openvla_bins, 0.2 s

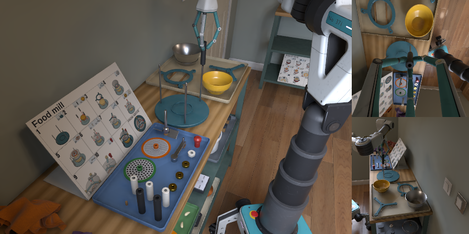R 117 -291 1086, 0 79 61, 67 45 -59, 17, tips 0 -16 199, 13 6 199, -12 7 199. Base. Camera 717, 1 -79 -61

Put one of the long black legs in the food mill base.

128 143 139 128 128 128 3 128 128 128 128 128 128 128 128 128 128 128 128
